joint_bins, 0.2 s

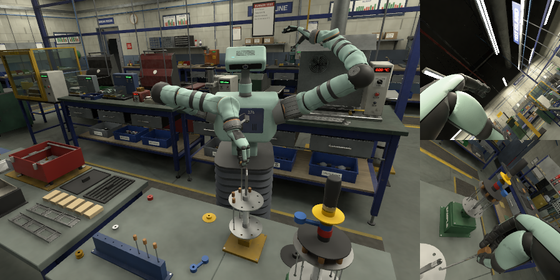R joints 112 46 -86 104 98 -70 80, 481 17 418, 4 -1 -100, 87 49 3, 7, tips 12 30 104, 20 48 105, 5 50 105. L joints 117 71 27 120 152 -54 76, -152 209 791, -38 -78 -50, 25 43 -87, 81, tips 13 10 103, 18 -89 104, 3 -90 105. Torso joints 315. Base. Camera 1212 62 812, -90 -19 -39, -19 98 -4

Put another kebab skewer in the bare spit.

124 125 126 128 118 131 131 0 128 128 128 128 128 128 128 128 128 128 128 128 128 128 128 128 255 128 128 128 128 128 128 128 128 128 128 128 128 128
